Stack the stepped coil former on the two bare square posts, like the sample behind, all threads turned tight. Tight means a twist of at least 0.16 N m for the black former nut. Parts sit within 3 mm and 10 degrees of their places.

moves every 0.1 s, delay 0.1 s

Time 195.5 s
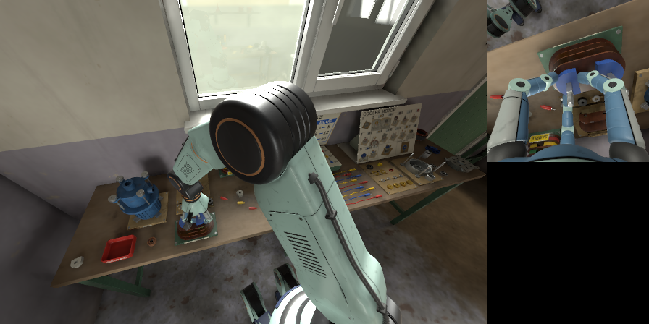C546 R458656324500600496415503553036t500474647i523512647m478512646e507529293 E474546

hold
hold
Rm497502501
hold
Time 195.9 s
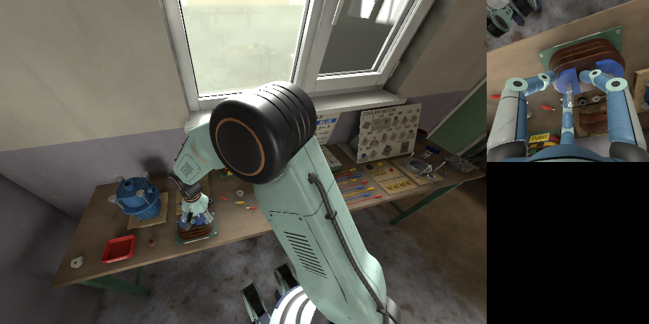C546 R458656324500600496415503553042t500470647i526514647m475513646e507529293 E474546

hold
hold
Rm498501500
hold
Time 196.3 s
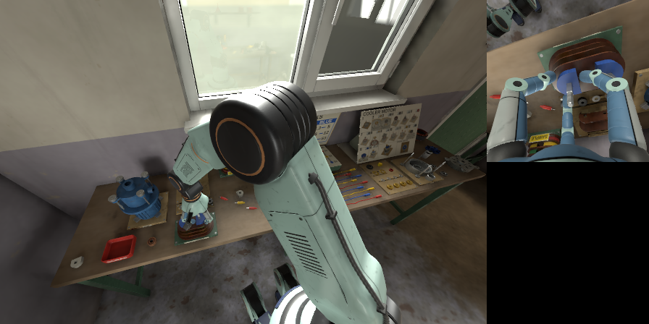C546 R458656324500600496415503553043t500470647i526514647m475514646e507529293 E474546

R500496500
R500488500t500502500i499500500m498502501
R500478502500498500500t500506500i495498500m503499501
R499469503500494500500
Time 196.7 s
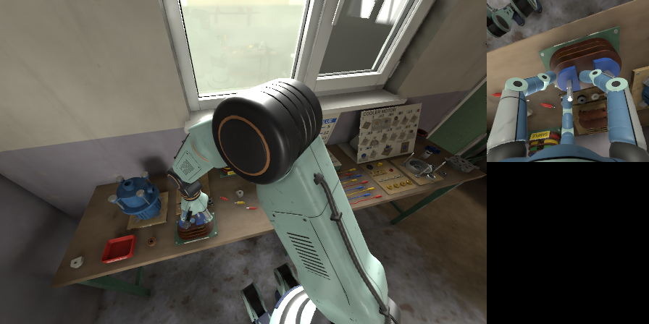C546 R458653324500600496415503553044t500471647i526514647m473515646e508528292 E474546

R496471508501486500500t500505500i495498500m504498500
R492481515502477501500m505497500
R490490520502469501500t500502499i498499499m502499499
R489497523502465500500t500505498i494496498m506496498
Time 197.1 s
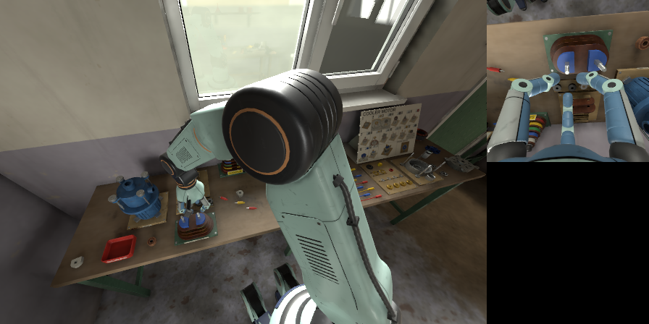C546 R455642329500600497404501528033t500477647i520512647m478513647e511525290 E474546

R488500524502463500500t500500499i499500500m502499500
R488501525503462501500t500499501
R488504524503462501500
R488506523503462500500t500499501
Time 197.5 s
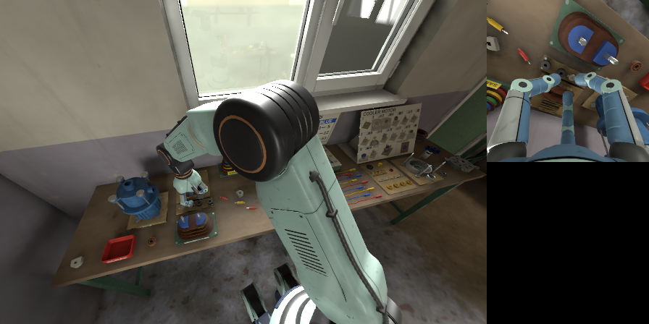C546 R450642340500600500404500472029t500478646i519511646m480511646e508529294 E474546

R489508523503462499500
R489510523503462499500i501500500
R489511522503462499500
R489510522503463499500
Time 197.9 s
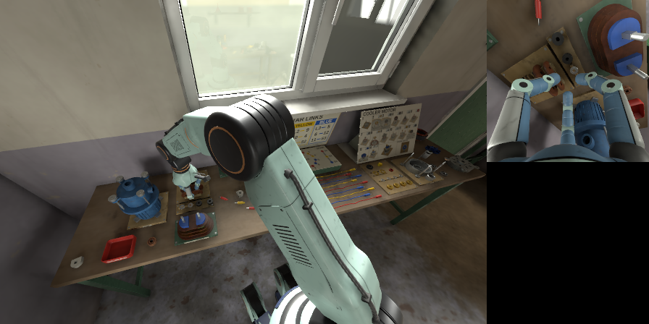C546 R445646350500600503435502424030t500477647i519512646m480511647e503536299 E474546

R489510522504462499500
R489510522504462499500
R489510521503464498500
R490510521503466498500
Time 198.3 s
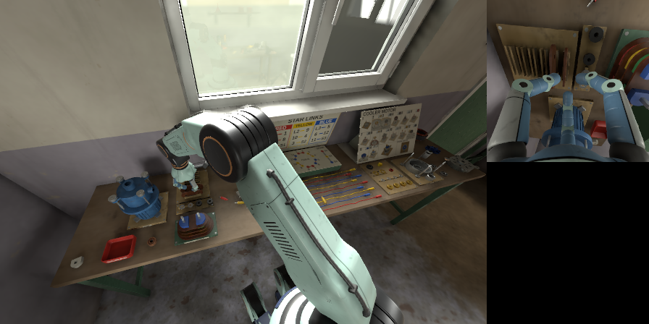C546 R440651360498600507487507401030t500477647i520512646m480511647e499544304 E474546

R492509517503472498500
R495507511502481499500
R497505505502490500500
R499503501501497500500
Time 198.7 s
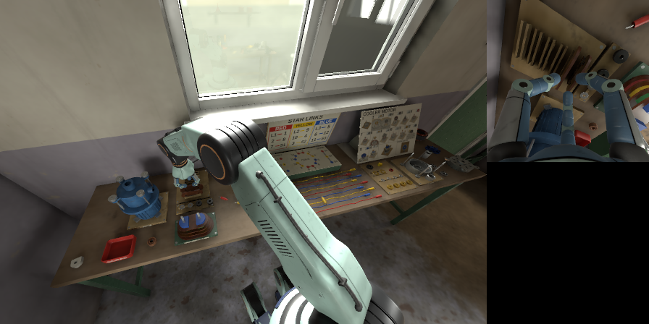C546 R437654366498600509523509403030t500477647i520512646m480511647e496551308 E474546

hold
R500501500
hold
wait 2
R500503501
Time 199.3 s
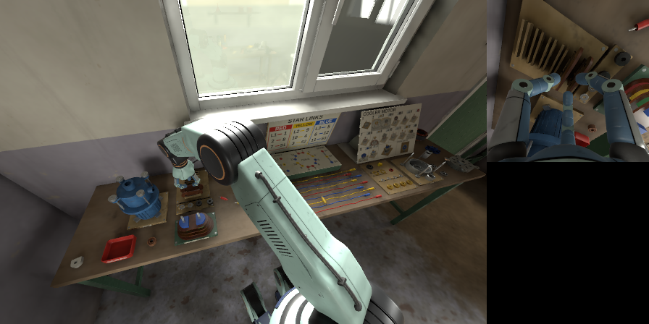C546 R437655366498600510524510404030t500477647i520512646m480511647e495551308 E474546

R499507502
R499511503
R499514503
R499513502
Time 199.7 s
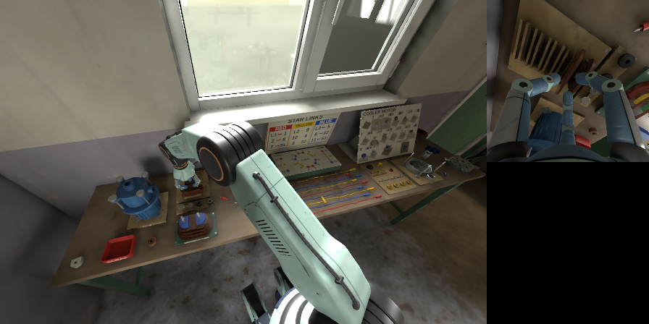C546 R437659367498600510524510404030t500477647i520512646m480511647e495553309 E474546

R500511501
R500508500
R500505500t500506500i496498500m504498500
R500503499
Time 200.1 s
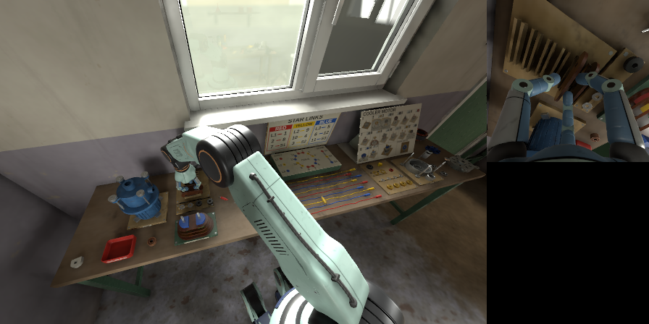C546 R436663367498600510524510404030t500478647i520511646m480511647e494556310 E474546

R500501498t500506500i496498500m504498500
Rt500506500i496497500m504497500
Rt500506500i496497500m504497500
Rt500506500i496497500m504497500
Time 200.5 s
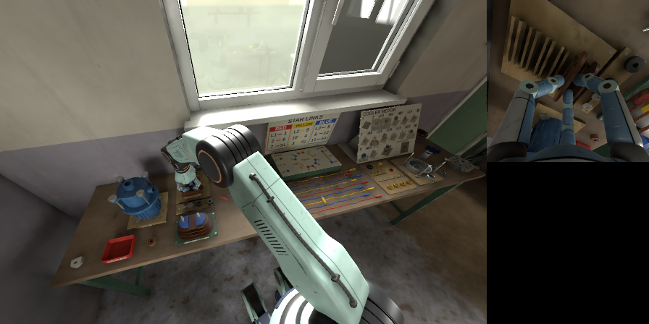C546 R436664367498600510524510404017t500486647i515509647m485509647e493556310 E474546

Rt500506500i496498500m505498500
Rt500501500i495498500m505497500
Rt500500499i495497500m505497500
Ri495496499
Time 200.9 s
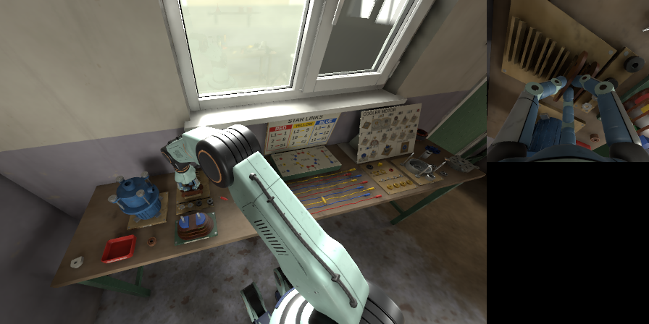C546 R436663367498600510524510404010t500489648i511507647m489507648e493556310 E474546

Ri495496499m501499499
Ri495496499
Rt500503499i498498499m503498499
Rt500514493i486491490m516490490
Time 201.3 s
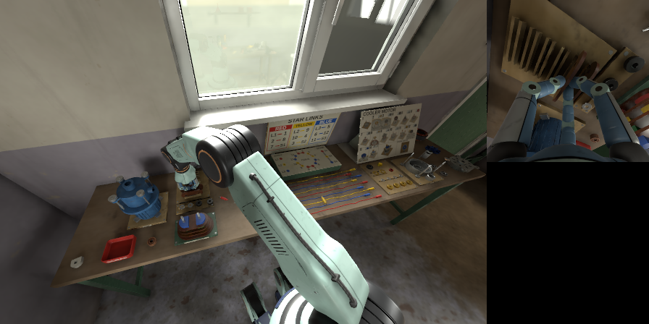C546 R436664367498600510524510404007t500487647i507505648m491506647e493556310 E474546

R500497500t500524486i474484478m528483479
R500493500t500530479i468480468m533480468
R500488500502500500500
R500484499504500501500t500528480
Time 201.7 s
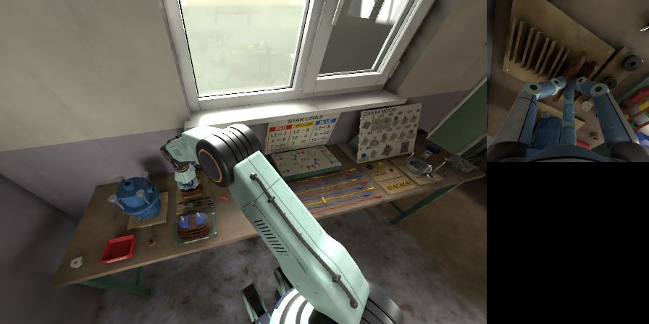C546 R437662367498599510524510404000t500490646i505505646m495505645e494555310 E474546

R501482497508500502500m531480470
R502482495512500503500t500527481
R502481493516500504500
R503481492518500504500
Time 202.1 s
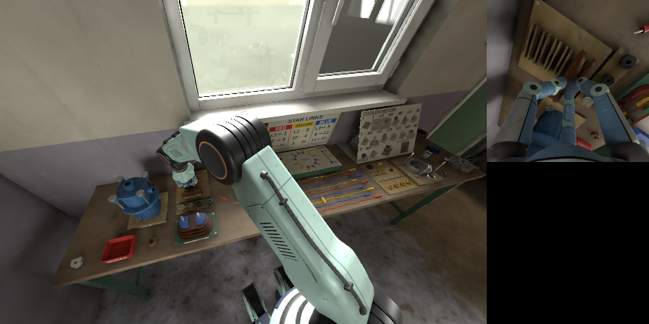C546 R437654366494597524524525406000t500490646i505505646m495505645e497547305 E474546

R503482490518500504500
R503482488518500504500
R504482485518500504500
R506481481519500505500
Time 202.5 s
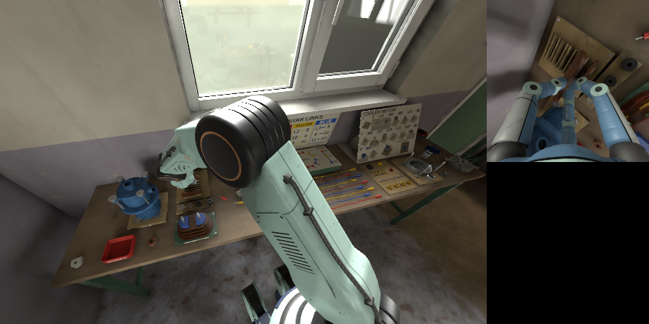C546 R438645362488586549522551417000t500490646i505505646m495505645e501535296 E474546

R507482478519501505500
R507485475519501505500
R508489470519500505500
R509493465518500505500
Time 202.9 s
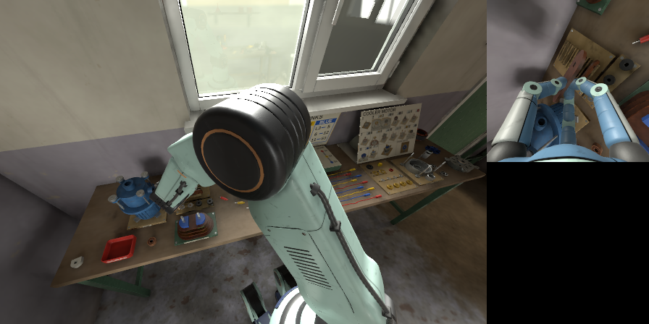C546 R441638352482568571517574434000t500490646i505505646m495505645e504528287 E474546

R510496463518500505500
R511499462519501505500
R511501462519501504500
R510503463518500504500
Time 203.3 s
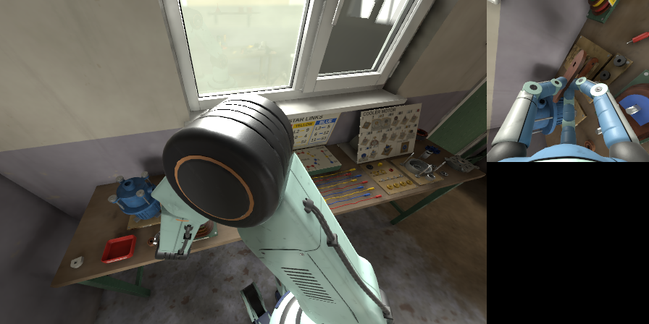C546 R446635335478544587511590458000t500490646i505505646m495505645e499528280 E474546

R509505466518501505500
R508508468518501505500
R507512473518501504500
R506515479517501503500
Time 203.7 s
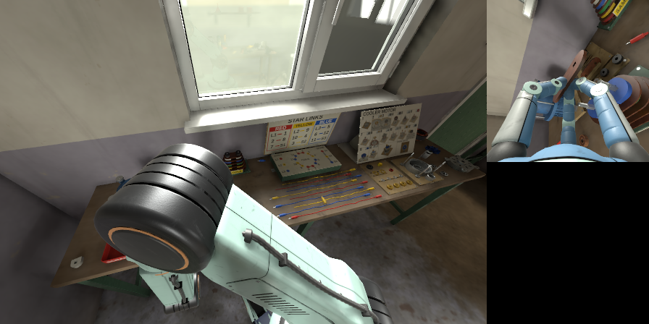C546 R450637321475517595504599483000t500490646i505505646m495505645e484538273 E474546

R504514487513501503500
R501512493508500502500
R501508498
R501505500
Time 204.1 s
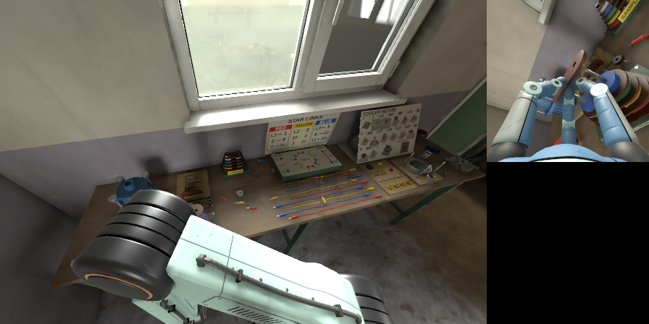C546 R451642315475500597500600500000t500490646i505505646m495505645e470554269 E474546

hold
hold
hold
R500502500
R500504501501500501500
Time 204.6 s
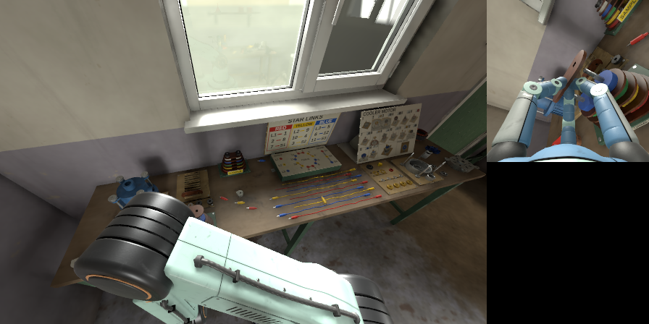C546 R451643316475500597500600500000t500490646i505505646m495505645e470556269 E474546

R500506501
R500507501
R500507500500500501500
R500506500
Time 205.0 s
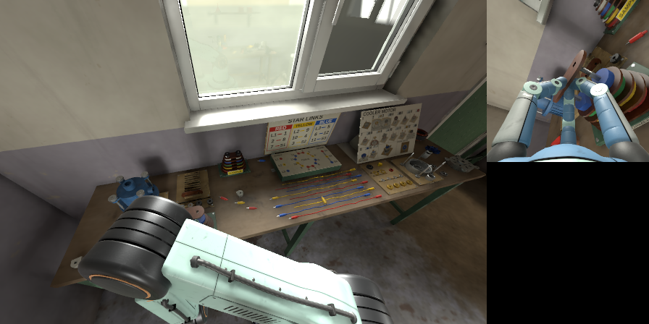C546 R451645316475499597499600501000t500490646i505505646m495505645e468559269 E474546

R500506500
R500505500499500499500
R500506500497500499500
R500507500495500499500
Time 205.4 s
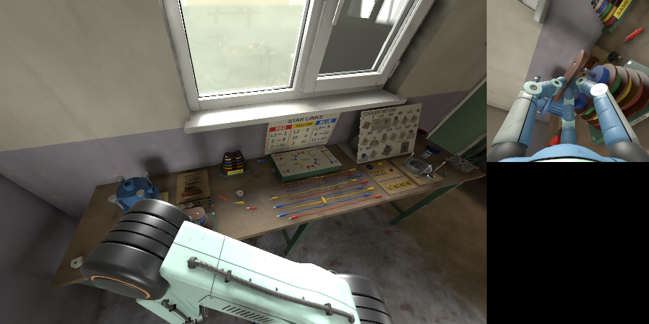C546 R451648316475500597499600500000t500490646i505505646m495505645e467561269 E474546

R500508500494500499500
R500507500494500499500
R500506500496500499500
R500504500497500499500
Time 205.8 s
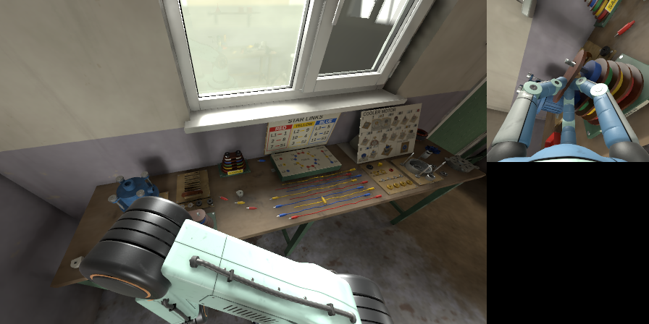C546 R451651316475508597501600492000t500490646i505505646m495505645e468560269 E474546

hold
hold
R500500500498500499500t500521487i475484479m524484479
R500499500497500499500t500508496i491494494m509494494
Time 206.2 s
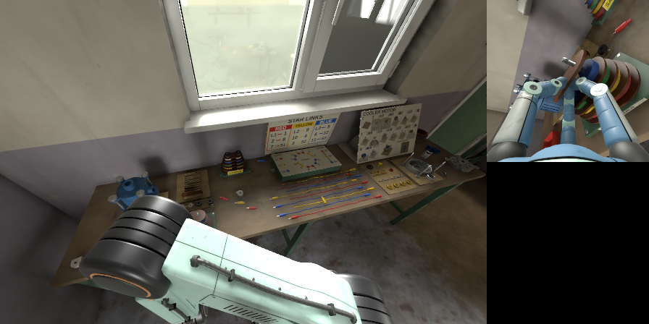C546 R451652316476511596502599489000t500490646i505505646m495505645e468559270 E474546

R500497499495500499500t500499500i501500500m499500500
R501496499492500498500t500497500i503501500m497501500
R501496497490500497500t500496500i504502500m496502500
R501497494488500497500t500494499i506502500m494502500
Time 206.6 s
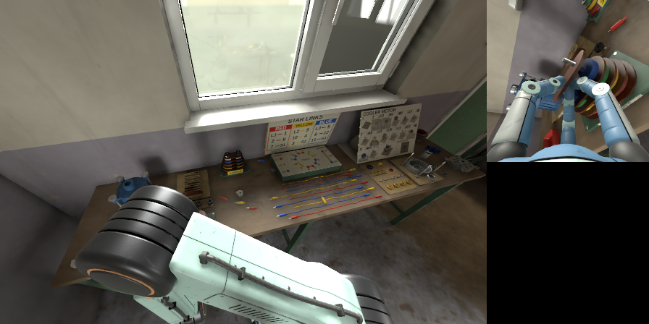C546 R452651315476521595504598480006t500487646i508507646m493507646e471553269 E474546

R502499492487500497500t500495500i507502500m493502500
R502500492487500497500t500498500i505501500
R502501493490500498500m497501501
R501501495493500498500
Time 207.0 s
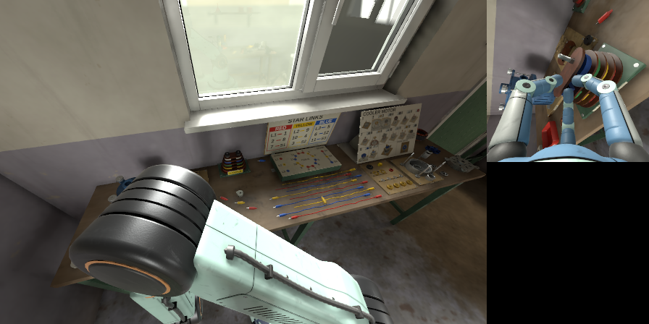C546 R452651312477539589508592462018t500482646i514508646m486509646e479542269 E474546

R500501497
Rm500499500
hold
hold
R501499497497500500500
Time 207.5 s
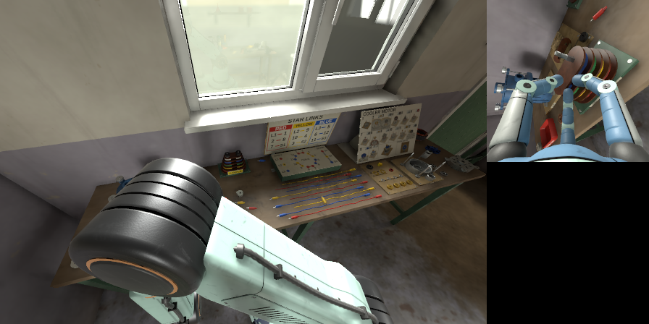C546 R453652311478543588510590458018t500483646i515508646m486509647e481540268 E474546

R503497495493501500500t500494500i506503500m494503500
R510495497488504503500t500485500i513508500m487508500
R517494503483507506500
R525493514478513512500
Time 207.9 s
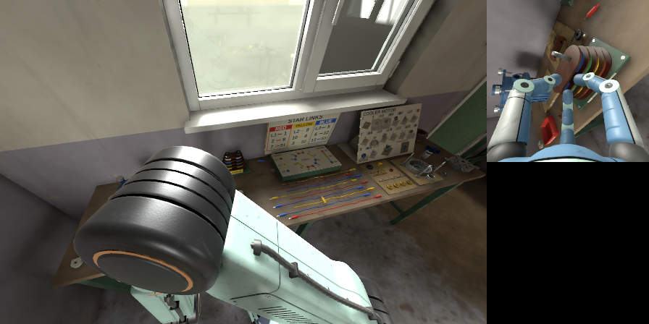C546 R455651309479551583507586449029t500477646i519511646m481511647e487534269 E474546

R531493523476519516500m496502500
R535493528475523517500
R536494530475525517500
R536495531476527515500
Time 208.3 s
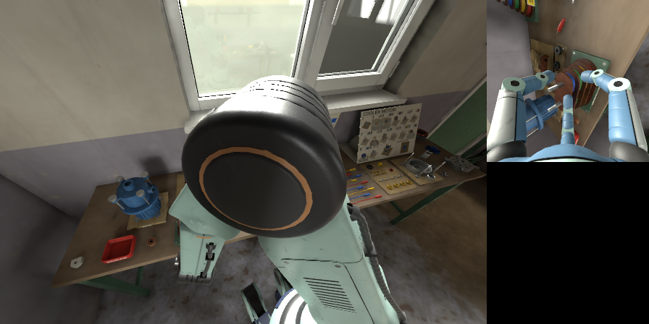C546 R468649317485574566474561425048t500468646i527516646m473516647e509521276 E474546

R533497531477527512500
R523500528481524509500
R515503524485520506500
R512505523487518505500
